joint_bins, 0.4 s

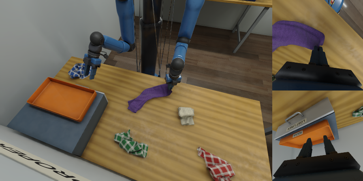R joints 46 -7 144 0 -98 0, 339 -487 256, 43 -44 -79, 72 69 0, 40. L joints -29 2 108 0 -107 26, 407 34 81, 4 -3 -100, 5 100 -3, 5. Torso joints 728. Base. Camera 900 -262 885, -54 5 -84, 16 99 -4

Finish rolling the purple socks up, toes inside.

128 128 128 128 128 128 109 153 120 114 143 147 103 13 128 128 128 128
